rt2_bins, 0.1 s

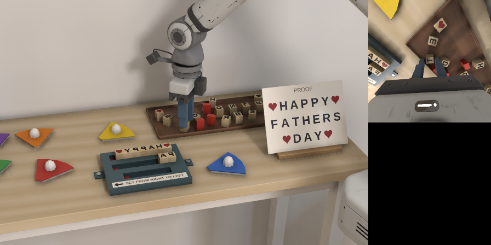R 600 287 37, 1 0 -100, 67 -74 1, 28. Base. Camera -492 886 743, 76 -41 -50, -47 -88 1

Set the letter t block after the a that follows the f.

0 128 128 128 128 128 128 191 128 128 128
